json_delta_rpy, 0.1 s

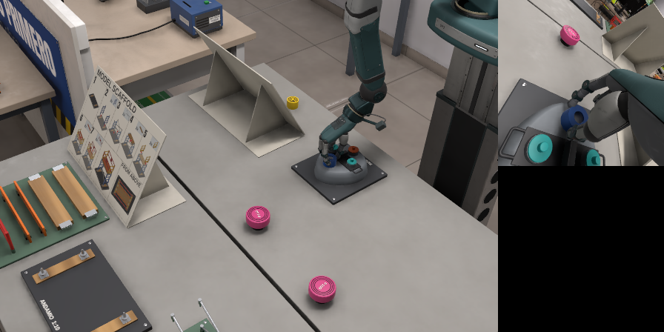R 437 -97 83, 0 1 -100, 95 -30 0, 14, tips 9 25 126, 31 63 125, 6 45 70. Base. Camera 1435 915 1269, -43 -62 -66, -82 57 0

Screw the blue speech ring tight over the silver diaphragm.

{"arm": {"grip": 0.01, "thumb": {"thumb_x": 1.0, "thumb_y": 0.4, "thumb_z": -1.2}, "index": {"index_x": -1.5, "index_y": 1.1, "index_z": -0.8}}}
